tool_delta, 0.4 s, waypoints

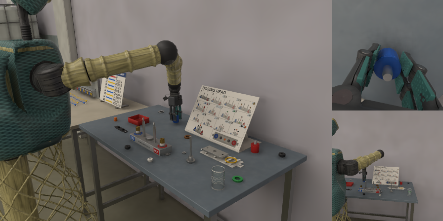R 40 624 1831, 1 100 0, 66 0 75, 38. Base. Camera 668, -1 30 95, 100 4 0

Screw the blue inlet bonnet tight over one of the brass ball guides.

R501415457501501450494 B500500500
